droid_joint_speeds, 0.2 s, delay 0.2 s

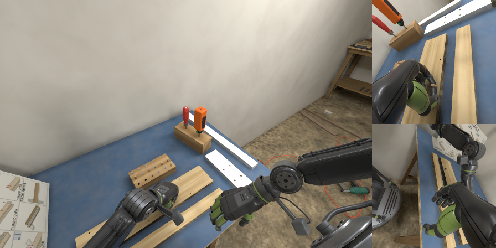R joints 4 101 -47 138 101 -20 -50, 228 -253 901, -1 5 -100, 34 94 4, 55, tips 15 12 124, 21 82 125, 4 81 125, -12 82 122, -27 84 109. L joints 33 5 -64 92 24 -63 16, 399 -137 817, 0 -6 -100, -61 79 -5, 0, tips 17 -38 106, 19 -55 108, 6 -45 63, -10 -43 56, -22 -42 51. Torso joints 467. Base. Camera 98 -42 1448, 69 -35 -63, -45 -89 0

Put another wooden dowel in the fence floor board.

[0.00, 0.00, 0.00, 0.00, -0.01, 0.00, 0.00, 0.43, 0.000, 0.000, 0.000, 0.000, 0.000, 0.000, 0.000, 0.000, 0.000, 0.000, 0.000, 0.000, 0.000, 0.000, 0.000, -0.01, 0.00, 0.00, -0.01, -0.01, 0.01, 0.00, 1.00, 0.000, 0.000, 0.000, 0.000, 0.000, 0.000, 0.000, 0.000, 0.000, 0.000, 0.000, 0.000, 0.000, 0.000, 0.000, 0.000, 0.000, 0.000, 0.00]
